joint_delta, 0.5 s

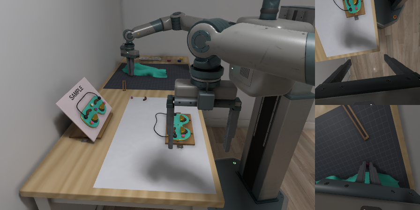R joints 103 66 -117 78 -81 76 -39, 599 -598 28, 0 1 -100, 74 -67 0, 13. L joints 125 74 -113 121 -77 94 -57, 457 423 183, 0 0 -100, -97 24 0, 128. Torso joints 621. Base. Camera 621 823 516, -13 -88 -47, -99 15 0

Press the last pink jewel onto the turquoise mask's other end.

R572514514724475559653487 L499500500500499499500500 B500500500
